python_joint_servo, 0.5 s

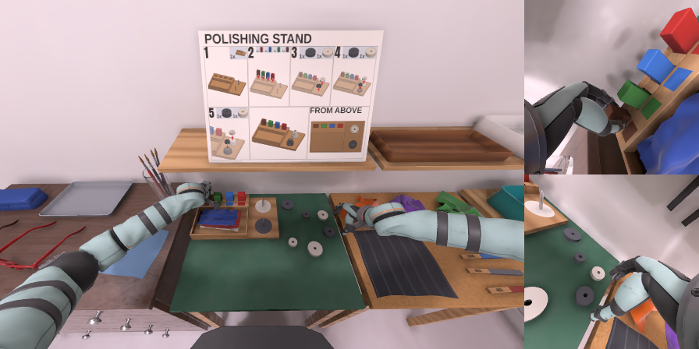R joints 56 78 -78 117 44 -49 96, 468 -277 91, 0 13 -99, 100 0 0, 69, tips 12 -2 105, 18 80 105, 3 80 105. L joints 43 40 -45 86 32 -71 70, 606 231 63, 17 16 -97, -99 2 -16, 21, tips 13 -23 105, 19 -56 105, 3 -56 105. Torso joints 251. Base. Head 0 37. Camera 141 -1 641, 72 0 -70, 0 -100 0
right.servo_j([0.972, 1.368, -1.361, 2.040, 0.770, -0.855, 1.678])
right.gripper.move(0.069)
right.move_thumb(0.012, -0.002, 0.105)
right.move_index(0.018, 0.080, 0.105)
right.move_middle(0.003, 0.080, 0.105)
left.servo_j([0.758, 0.701, -0.782, 1.501, 0.566, -1.238, 1.213])
left.gripper.move(0.021)
left.move_thumb(0.013, -0.023, 0.105)
left.move_index(0.019, -0.056, 0.105)
left.move_middle(0.003, -0.056, 0.105)
torso.move(0.251)
base.move(0.000, 0.000, 0.000)
head.move(-0.002, 0.650)

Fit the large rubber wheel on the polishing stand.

right.servo_j([1.024, 1.215, -1.361, 1.939, 0.817, -0.949, 1.686])
right.gripper.move(0.070)
right.move_index(0.018, 0.081, 0.105)
right.move_middle(0.003, 0.081, 0.105)
left.servo_j([0.761, 0.754, -0.761, 1.622, 0.644, -1.347, 1.249])
left.gripper.move(0.036)
left.move_thumb(0.013, -0.014, 0.105)
left.move_index(0.018, -0.064, 0.105)
left.move_middle(0.003, -0.064, 0.105)
torso.move(0.252)
